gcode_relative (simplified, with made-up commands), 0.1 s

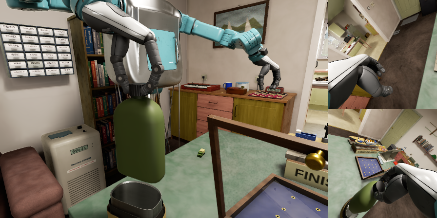R 511 -454 311, 1 2 -100, 90 43 1, 24, tips 15 27 124, 21 68 125, 4 65 124. L 544 229 238, 0 -1 -100, -51 -86 1, 45, tips 15 -17 125, 22 -77 125, 4 -77 125. Base. Camera 767 -643 350, -69 68 -25, 71 70 -3

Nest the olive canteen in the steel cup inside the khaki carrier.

T1 G91 G1 X-0.7 Y-3.8 Z-3.1 A0.0 B0.0 C0.0 S9.7
T2 G91 G1 X0.0 Y0.0 Z0.0 A0.0 B0.0 C0.0 S44.4
